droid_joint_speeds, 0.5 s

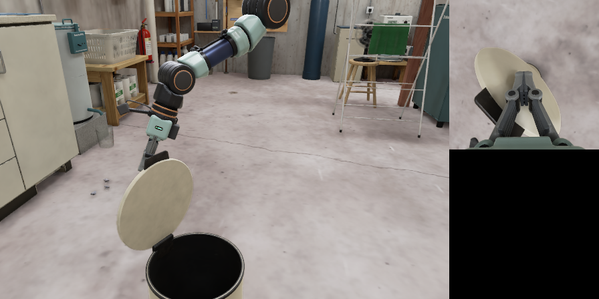R joints 46 6 61 0 -42 -154, 304 -317 576, 29 -31 -90, -92 -35 -18, 0. Torso joints 246. Camera 967 5 941, -90 -16 -41, -18 98 1

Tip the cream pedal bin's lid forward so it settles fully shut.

[-0.31, -0.08, 0.06, 0.01, 0.01, 0.29, 1.00, 0.000]
